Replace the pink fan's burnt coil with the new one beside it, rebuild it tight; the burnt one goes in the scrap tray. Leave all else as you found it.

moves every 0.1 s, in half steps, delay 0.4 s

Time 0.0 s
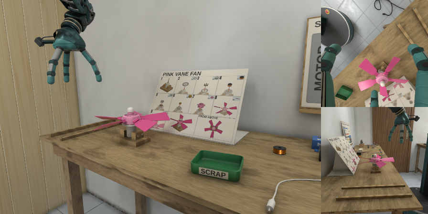C509 R424500426500600500538500593148t500416653i573542653m427542653e435422379

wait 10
Rt500506500i495497500m505497500
Rt500512500i490494500m510494500
Rt500511500i490494500m510494500
Rt500509500i491495500m509495500
Rt500506500i491495500m509495500
Rt500505500i491495500m509495500
Rt500505500i491495500m509495500
R501500502t500507500i491495500m509495500
R511502504502504499500t500508500i490494500m510494500
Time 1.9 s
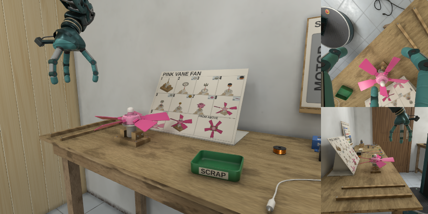C509 R424500426500600500538500593120t500431653i559534653m441534653e435422379

R525508509502512496500t500508500i490494500m510494500
R541512514503518495500t500508499i490494498m510494498
R556518517507526492500t500508500i490494493m510494493
R574522520508534491500t500508500i490494488m510494488e539526498
R590526518507542489500t500510498i489494486m511494486e549550487
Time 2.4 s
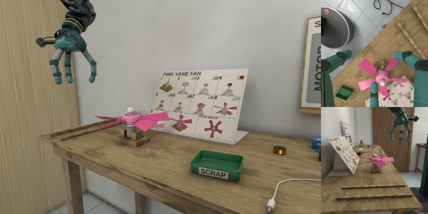C509 R427501427501600501541499591090t500442653i544525653m456525653e436424379

R604530513507548487500t500512493i490494491m510494491e555558482
R617528507509554485500t500512489i497498495m503498495
R627530497510560487500t500512487i498499499m502499499
R633532485509566488500t500511490i498499499m502499499
R639532470509570488500t500508497i496498498m504498498
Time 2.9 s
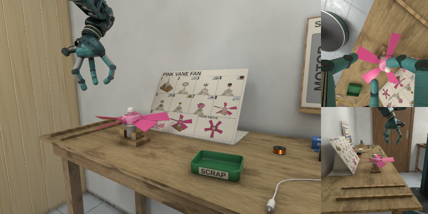C509 R448507431512599505569488572054t500457650i527516638m473516638e447433377

R639530454509574488500t500507501i486492492m514492492
R634528438508578491500t500496501i499500500m501500500
R627524426508580494500t500498498
R617524413508582494500t500500498
R604520403508582497500
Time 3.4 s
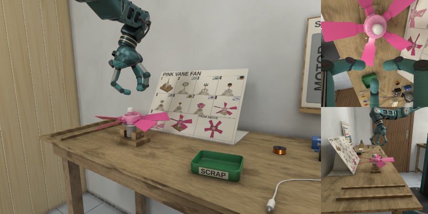C509 R485516425525597500596475516033t500473638i520512634m480512634e465452365

R588516395510580500500
R574512394511580501500
R559510393511576504500
R544504397511572504500
R532502404512568506500
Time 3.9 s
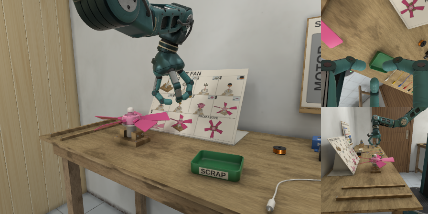C509 R515521400523597488579475444037t500473637i523513636m477513636e477470344

R521498413512562506500
R511496420512556506500
R504494431512550506500
R502494440512544506500
R499492450509536505500
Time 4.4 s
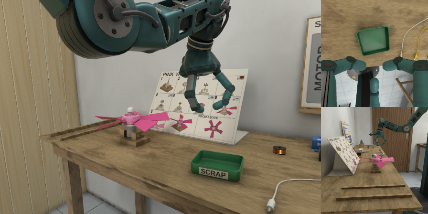C509 R526522373509599489528487405037t500473637i523513636m477513636e476483323

R498492461508528504500
R496494472505520503500
R496496482505514503500
R498500491
R500500497500502500500
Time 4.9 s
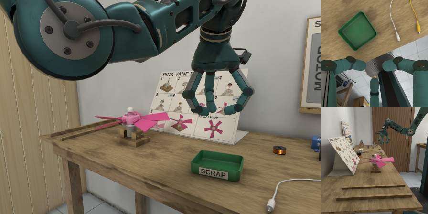C509 R526520358502600498490498401037t500473637i523513636m477513636e470489312

hold
hold
hold
B499500505
B496500516
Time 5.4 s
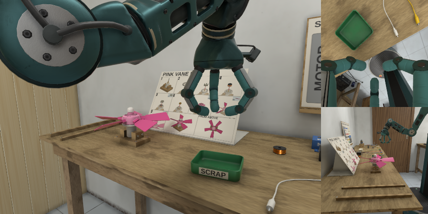C509 R525520355500600500483500401037t500473637i523513636m477513636e469490310

B493500531
R497498500 B490500544
R496498501 B487499555
B485499564
B484499570
B483499573
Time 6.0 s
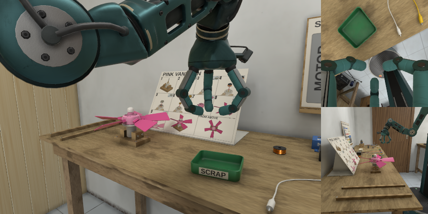C509 R520520359500600500489500401037t500473637i523513636m477513636e465490310

B482499575
R500500500 B483499574
B484499570
B485499564
B487499554
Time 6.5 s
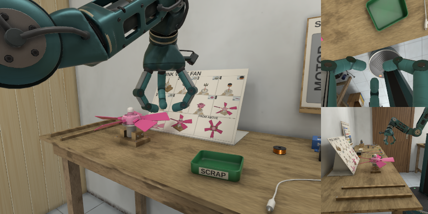C509 R493520371500600500515500401037t500473637i523513636m477513636e453490309

B490499543
B493499530
B496500516
R503502500 B501500504
B510500497
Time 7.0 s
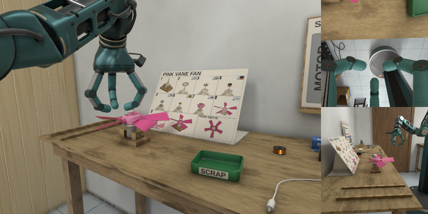C509 R467520375500600500538500407037t500473637i523513636m477513636e443490306

B521499493
R499502506 B533499490
B544499489
B552499488
B558499485
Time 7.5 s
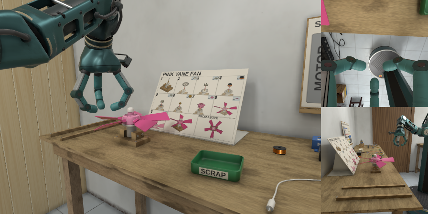C509 R463520376500600501541501409037t500473637i523513636m477513636e441490309

B563499483
B565499482
B565499481
B564499482
B559499483
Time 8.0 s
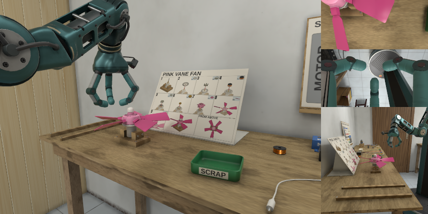C509 R464520401500600500536500407037t500473637i523513636m477513636e439490337

B552499485
B544499487
B535499490
B524500494
B512500498
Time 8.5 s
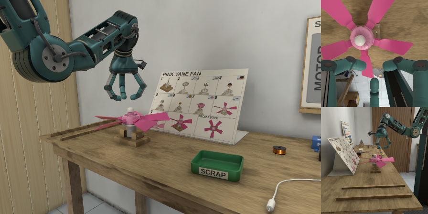C509 R468520433500600500530500405037t500473637i523513636m477513636e439490369

hold
hold
hold
hold
hold
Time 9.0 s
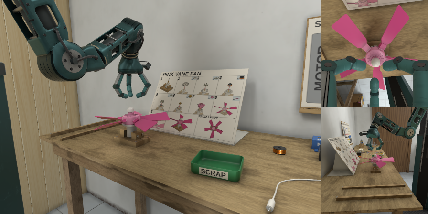C509 R470520445500600500528500404037t500473637i523513636m477513636e439490379

hold
hold
hold
R494514489
R490532485
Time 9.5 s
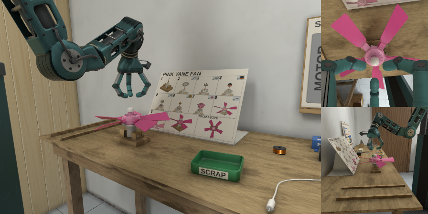C509 R470520444500600500527500404037t500473637i523513636m477513636e439490379

R493546488
R496552495t500504500i498499501m502499501
R499548498t500509500i493496501m507496501
R500536500t500502499i498499499m502499499
R500518500t500509495i488493492m512493492
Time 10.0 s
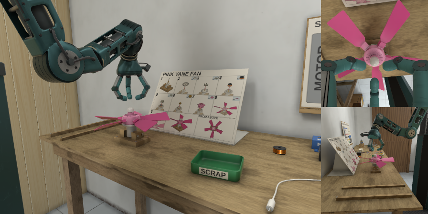C509 R469525442500600500527500404037t500473637i523513636m477513636e436492376

Rt500498500i496498500m504498500
R500500500t500497501
Rt500504498i495497497m506497497
Rt500514491i483490486m517490486
Rt500518487i479488479m521488479
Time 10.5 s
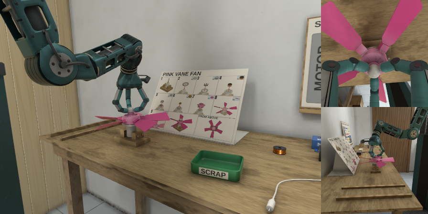C509 R469534442500600500527500404021t500480635i516509633m484509634e435492374

Rt500516489i479488481m521488481
Rt500518487i477487478m523487478
R500496500t500519486i477487477m524486477
R500490500t500518487i477487478m523487478
R500482500t500517487
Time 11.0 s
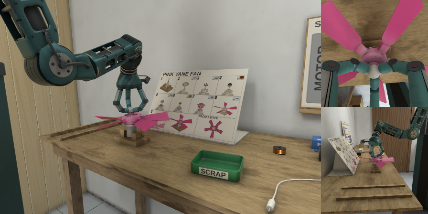C509 R469534442500600500527500404019t500480635i515509634m485509634e435492374

R500474500i478488479m522488479
R502472496t500514491i478488480m522488480
R507470489500502500500
R520470474500506500500i477487479
R536476452500510500500
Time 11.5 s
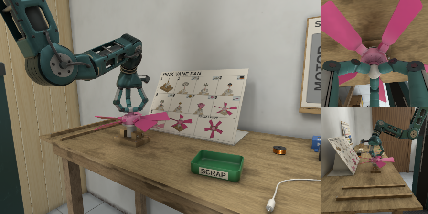C509 R469532442500600500527500404018t500483633i515509635m486508635e435492374

R548484432498512501500
R557492417498512501500
R562498413500512500500t500513493i477488478m522489480
R563504412500514500500i477488477m522489479
R563516415497514500500i476488477m522489479
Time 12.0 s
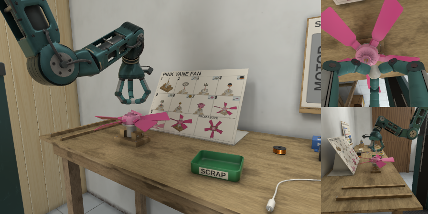C509 R474525434500600501522501402018t500483632i515509635m486508634e437493371

R560530417497514500500i477488479m522489479
R553550428499514498500t500514492i477488480m522489480
R541572442499514498500i477488480m522489480
R529590457499514498500i477488480m522489479
R519600472500514500500i477489480m522490479
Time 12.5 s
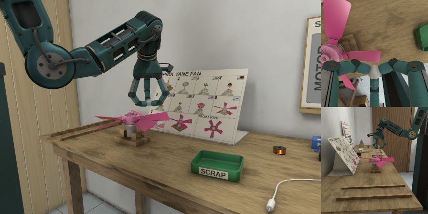C509 R491526411500600500510500400017t500482633i515509634m486508634e439493363

R513596485499512498500i477489480m522490479
R507584492499510498500i477489481m522490480
R502568496500508497500i477489481m522490480
R499550498i477489481m522490480
R500530500500502500500t500507496i487494492m513494491
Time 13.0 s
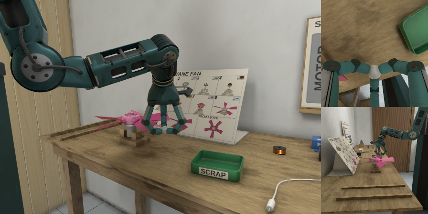C509 R500548398499600500497500400017t500482633i515509634m486508634e437494359

R500512500t500500499i499499500m501500500
Rt500499500i500500501m499500500
Rt500499500i500500499m499501500
Rt500498500i500500499m499501500
Rt500498500i501501499m498501500
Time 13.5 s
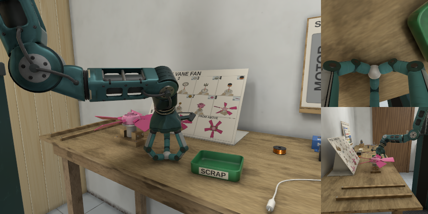C509 R500563397500600500492500400018t500482634i515509634m486508634e438494359

Rt500494501i505503500m494504500
Rt500494502i506504501m493504501
Rt500496502m495503501
R500494500t500499501i502501501
R500472500
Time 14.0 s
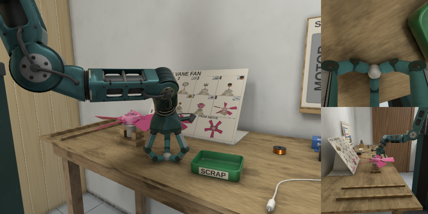C509 R500563397500600500492500400024t500479634i517510635m483510635e437494359

R498446501i500500501
R497422505
R491408512
R483404524500500500500
R473408537
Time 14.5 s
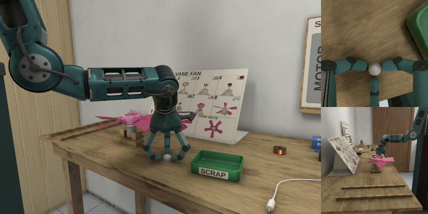C509 R501558397500600500492500400036t500474636i523513636m477513636e436495358

R464422554
R452440568
R443460580
R440476585
R438486587
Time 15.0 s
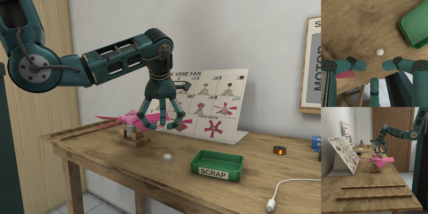C509 R496534404501600500492500400036t500474636i523513636m477513636e436494361

R438490587
R440496585
R443506580
R456528560
R471546538t500503500i497498500m502499500
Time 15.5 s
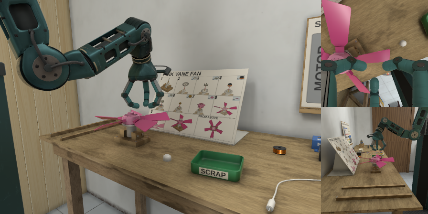C509 R480526426500600500492500400036t500474636i523513636m477513636e434494368

R487550515t500505500i496498500m504498500
R497540502i496498500
R502522499t500503500i496498500m504498500
Rt500503500i496498500m504498500
Rt500503500i496498500m504498500
